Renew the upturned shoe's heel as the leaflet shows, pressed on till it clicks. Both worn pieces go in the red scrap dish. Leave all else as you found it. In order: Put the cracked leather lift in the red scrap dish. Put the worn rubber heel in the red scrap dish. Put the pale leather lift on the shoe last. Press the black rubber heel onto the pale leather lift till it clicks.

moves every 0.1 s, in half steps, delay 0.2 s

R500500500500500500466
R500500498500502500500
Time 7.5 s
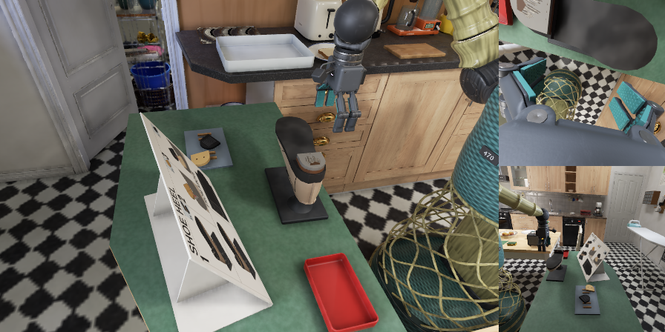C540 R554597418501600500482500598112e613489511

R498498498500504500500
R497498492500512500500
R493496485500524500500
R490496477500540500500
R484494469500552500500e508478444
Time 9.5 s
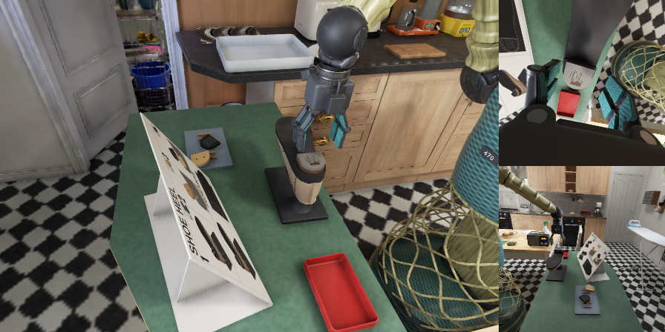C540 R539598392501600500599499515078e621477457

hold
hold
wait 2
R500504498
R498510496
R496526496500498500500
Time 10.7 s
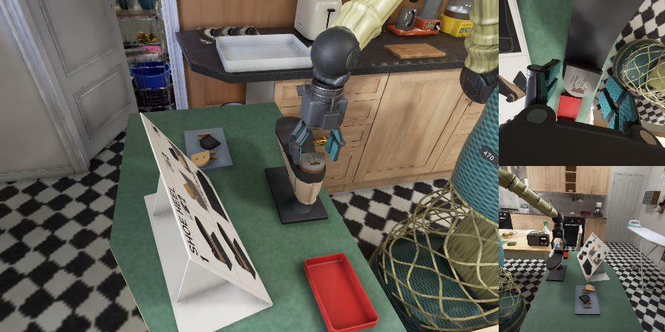C540 R538606391501600500599499517078e616481454

R500504500
hold
hold
hold
R500498500500500502467
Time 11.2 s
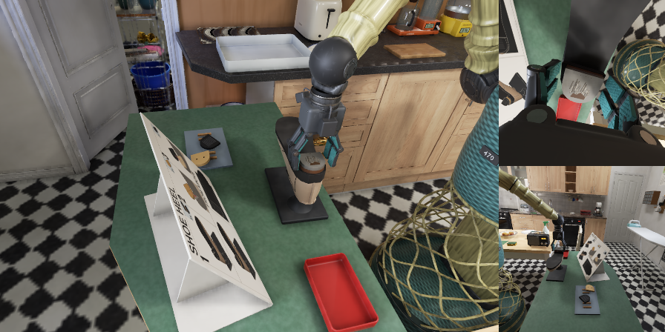C540 R538609391501600500599499517078e615481453

hold
hold
hold
hold
hold
hold
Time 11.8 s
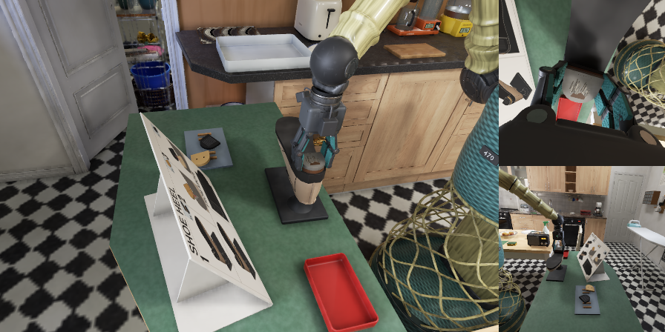C540 R538609391500600500599500517059e616481453

hold
R500496500
R502492500
R502480500e503496510
R502468500
R502464498
R503466492500496498500
R506468474502484498500
R509472455502470500500
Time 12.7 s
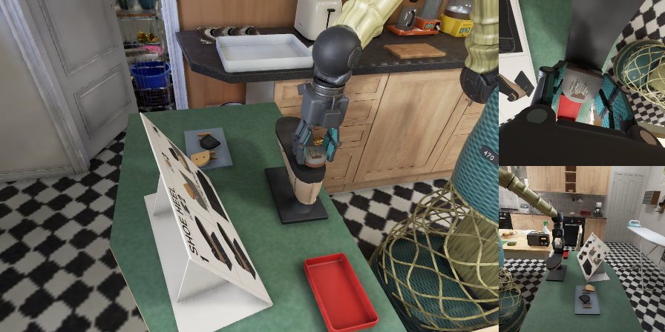C540 R538602391500600500598500517059e619479455

R513486429500456500500e481514491
R519500411500446500500e467524484
R519518407500440500500e460532475
R519530407500436500500
R518544413498434500500
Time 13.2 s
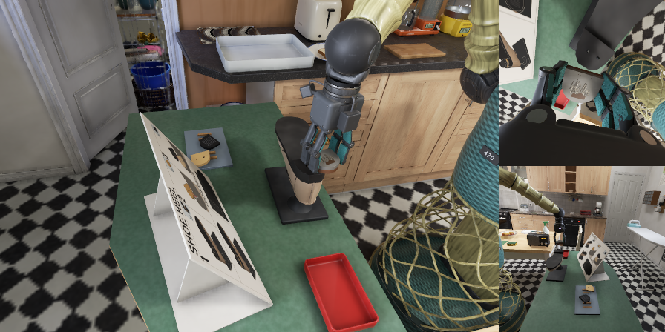C540 R542598374500600501585500553059e613484451

R518554415498434500500
R516564421498436500500e446554464
R516568423500436500500e445560462
R516574425500434500500e449564458
R515576427498436500500e453566456
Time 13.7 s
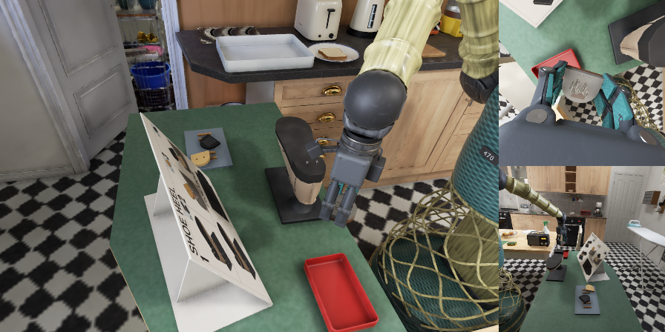C540 R547612350500600500537500593059e599498440

R513574435498444500500e459564459
R512570447500454502500e467558461
R508558467498470502500e476544472
R505546484498484500500
R500526496
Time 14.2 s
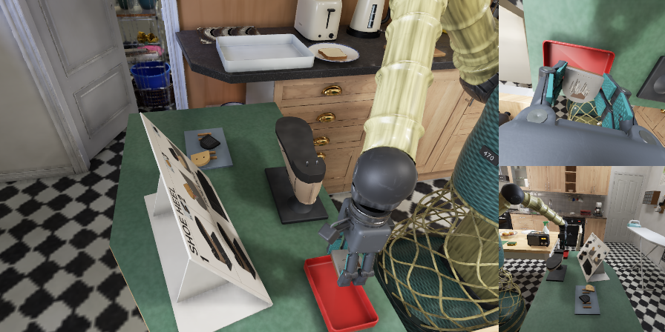C540 R550634332500600500483500599059e588514429

R500512500
R500504500
hold
hold
R498504502500498500500
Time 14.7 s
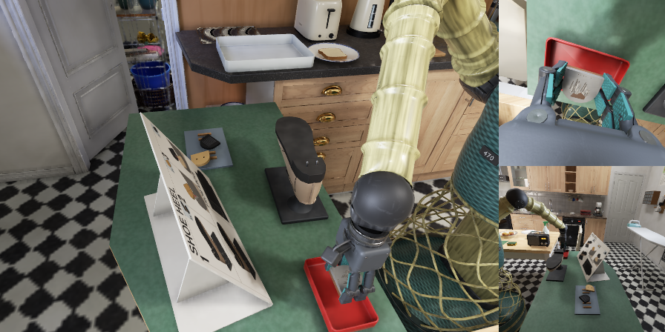C540 R550638331500600499481501598059e587516428

R496512502
R492530503
R490544503498498500500
R494546500
R498540500e488522493
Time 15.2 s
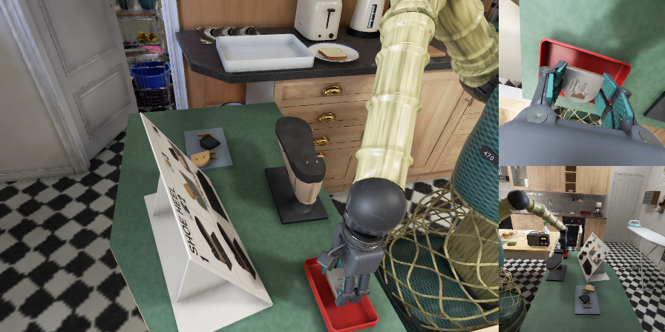C540 R548645332501600499479501598059e585520427

R500524500e492514495
R500510502e496506498
hold
R500502500
hold
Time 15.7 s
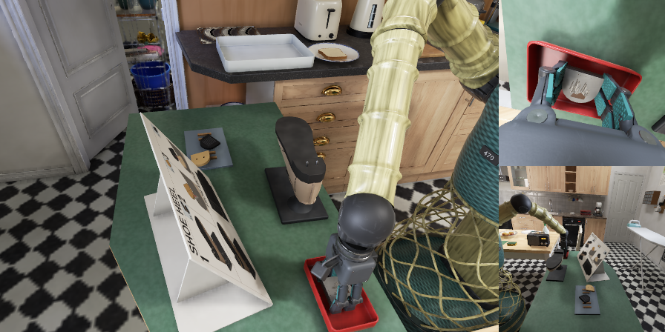C540 R548650332501600499479502598059e583523426

hold
R500500500
hold
hold
hold
R500500500500500500519
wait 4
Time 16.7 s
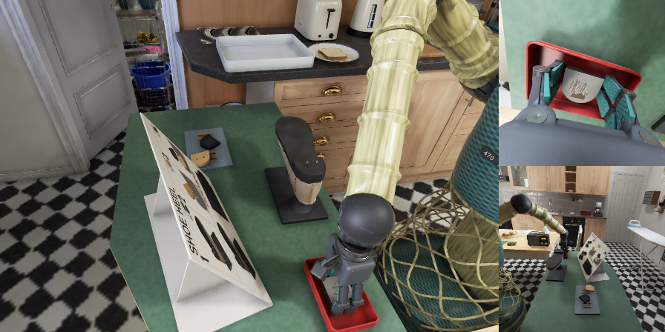C540 R548650332501600498479502598078e583523426

hold
R502496500
R502490500
R500468500
R498444504500502500500
R489424517500508500500e514460531
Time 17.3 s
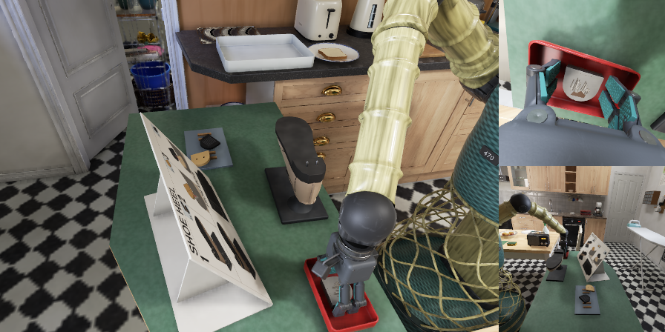C540 R548647332501600499479502598078e584521426

R478414532500514500500e513456543
R464414548500522500500e514456551
R460420557502526500500e514458551
R458422559502528500500e514460551
R457422561502528498500
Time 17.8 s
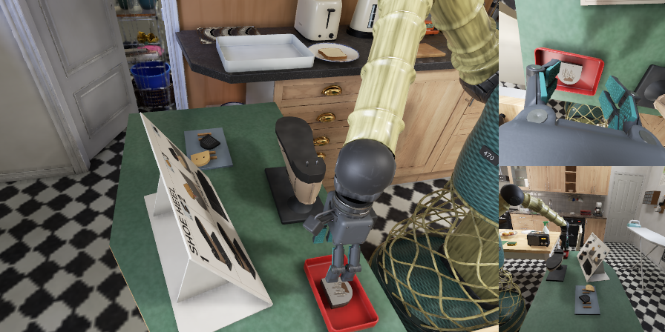C540 R540622344500600499497501600078e588509438

R455426563502528498500
R451428565500528500500
R451436567500528500500
R449444570502530500500e509482543
R442456578502530500500e503488544
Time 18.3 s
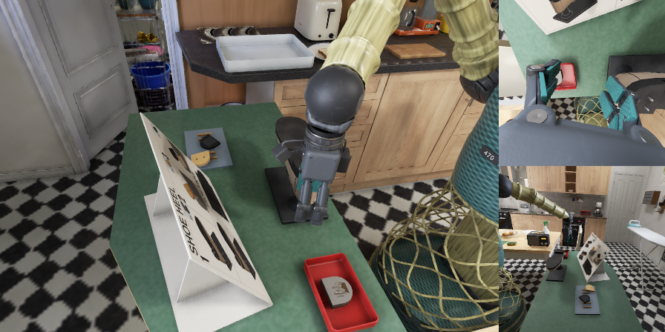C540 R528605360500600499522501598078e593500451

R440472582502528500500e499494542
R440494582500528500500e493502538
R440512582500528500500e487508535
R438524584502528500500e484512533
R440532584502528500500e482518531
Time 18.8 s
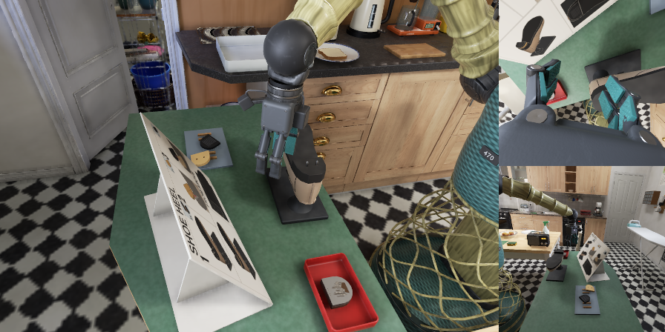C540 R510600385500600500551500586078e592499463

R442538580500528502500e480520529
R442538578500528502500e480522525
R442540578500528500500e476526522
R442546578502528500500e474530522
R442548578502528502500
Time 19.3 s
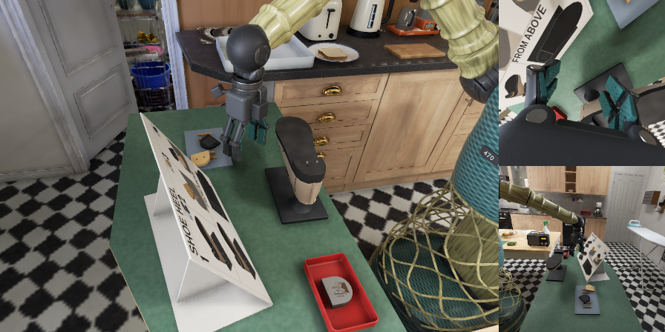C540 R496610405501600499570500571078e586506471

R444548574500526502500
R444546574500528502500
R444548576500528500500e472540520
R444546576500526500500e472544524
R446548576500526502500e472544520
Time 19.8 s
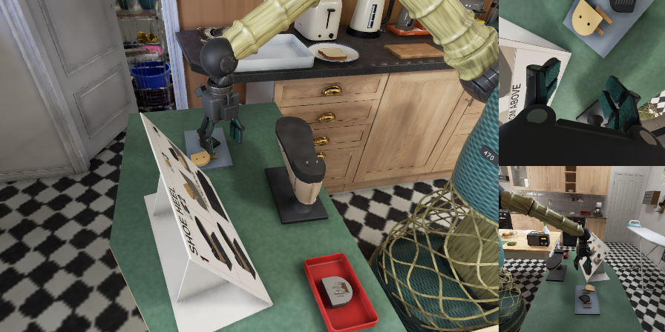C540 R478625429501600500588499548078e578516477

R451548567502524502500e475544514
R458546555502520502500
R471544538500514502500
R484536521500508500500
R496520506
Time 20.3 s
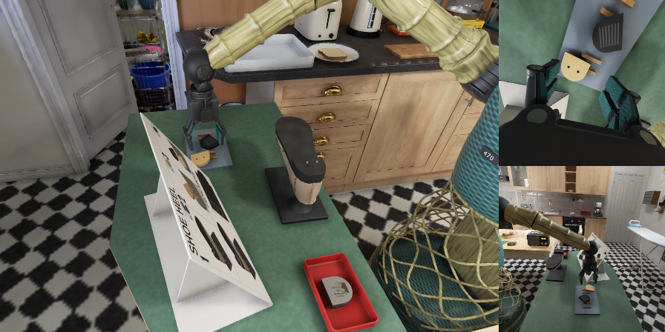C540 R468637444500600500595500531078e571528481

R500510498
hold
R500500500
hold
hold
hold
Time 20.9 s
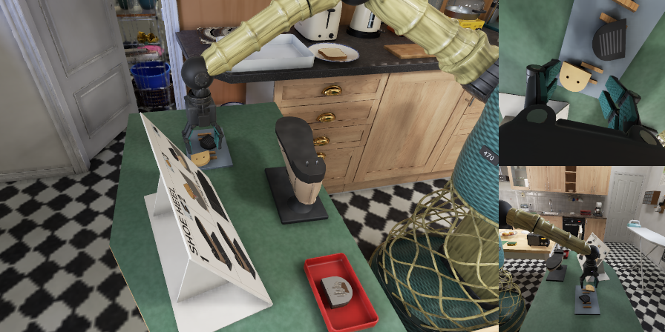C540 R467640445500600500595500530078e570530481

hold
hold
R502498498
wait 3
R498500498500502498500
R496502496502504496500
R489504491507506486500
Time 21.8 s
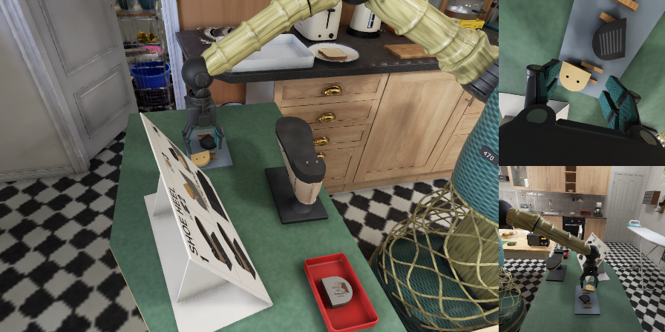C540 R467640445501600500595499530078e570530480

R483508487510510479500
R483520485512510477500
R487528487512510479500
R497530492507506486500
R504528500
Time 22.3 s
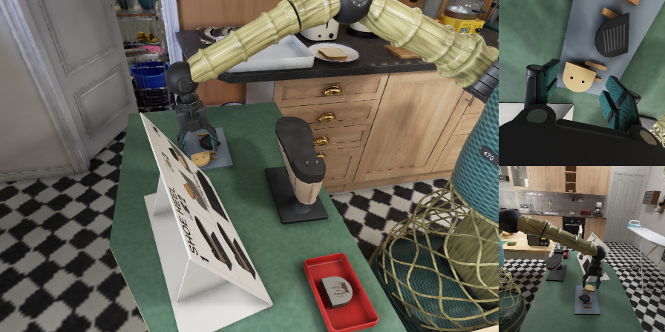C540 R463644442519598508596480521078e562547468

R506518502
R502510500
R500504498
hold
hold
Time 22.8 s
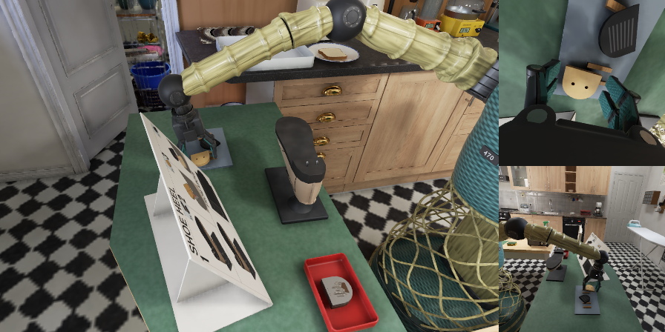C540 R464649442521597508595478520078e561550467

hold
R500500500500500500466
hold
hold
hold
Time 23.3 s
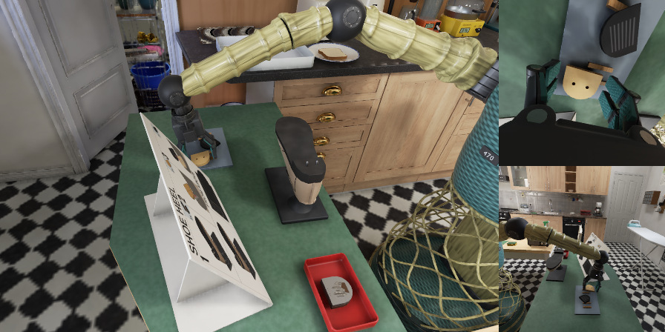C540 R464648442521598508595478520060e561550467

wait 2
R500496498
R498488498
R496468496
R497448492
R513436483500500504500e517450509
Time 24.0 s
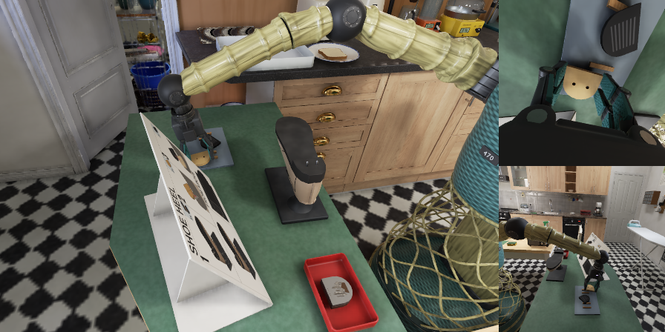C540 R463645441521597508595478520059e562549467

R536430475498502506500
R556426470495502508500
R567426463495500510500
R571428461495500510500
R573428461495502508500
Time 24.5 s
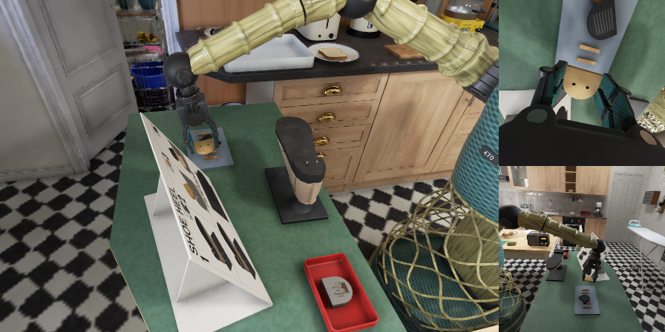C540 R472628435515599506597484520059e572526470

R577430462495502508500e563412515
R579434458495500508500e565418513
R584442454495500508500e564424507
R586450452498502506500e564430501
R590460450498502504500
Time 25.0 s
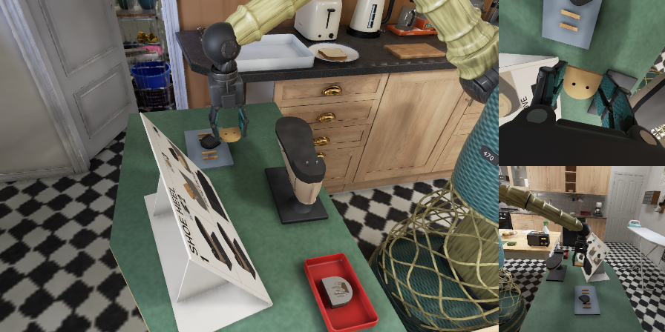C540 R493610424505600503598494520059e590501473

R592468449498502502500
R594478449498502502500
R594486449e555456488
R590494450e545466487
R581502456
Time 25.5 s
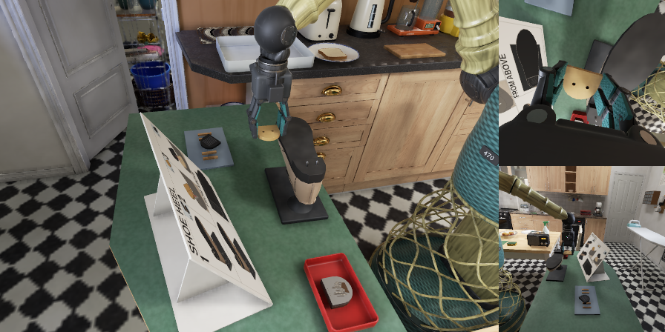C540 R518601410501600501598499518059e608485469

R565504465
R546504473
R525502486
R511500493
R504500496
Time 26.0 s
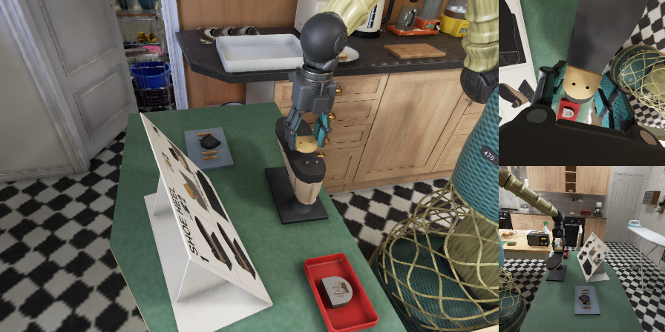C540 R536601400501600501598499518059e616480464

hold
hold
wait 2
R500500496
R503502488
R506506474500502502500
